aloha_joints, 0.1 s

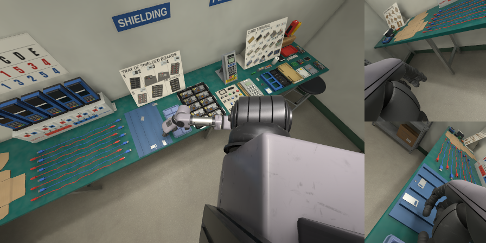R joints -22 25 106 45 -51 -41, 328 -328 41, 0 -1 -100, 79 61 -1, 13, tips 15 27 108, 23 66 110, 5 43 74, -11 40 66, -27 37 60. L joints -43 43 134 9 -52 37, 299 359 194, 0 0 -100, -100 0 0, 96, tips 15 12 123, 26 -105 124, 5 -106 125, -16 -106 122, -40 -102 103. Torso joints 614. Base. Head -76 66. Camera 174 -58 900, 10 -40 -91, -97 -24 0
[-0.746, 0.742, 2.346, 0.151, -0.914, 0.641, 1.00, 0.015, 0.012, 0.123, 0.026, -0.105, 0.124, 0.005, -0.106, 0.125, -0.016, -0.106, 0.122, -0.040, -0.102, 0.103, -0.390, 0.429, 1.845, 0.792, -0.898, -0.710, 0.13, 0.015, 0.027, 0.108, 0.023, 0.066, 0.110, 0.005, 0.043, 0.074, -0.011, 0.040, 0.066, -0.027, 0.037, 0.060, 0.614, 0.000, 0.000, 0.000, -1.326, 1.148]

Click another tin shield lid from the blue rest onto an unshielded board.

[-0.747, 0.746, 2.345, 0.152, -0.911, 0.646, 1.00, 0.015, 0.012, 0.123, 0.026, -0.105, 0.124, 0.005, -0.106, 0.125, -0.016, -0.106, 0.122, -0.040, -0.102, 0.103, -0.235, 0.390, 1.758, 0.928, -1.129, -1.033, 0.13, 0.015, 0.027, 0.108, 0.022, 0.066, 0.110, 0.005, 0.044, 0.074, -0.011, 0.040, 0.066, -0.027, 0.037, 0.060, 0.614, 0.000, 0.000, 0.000, -1.325, 1.148]
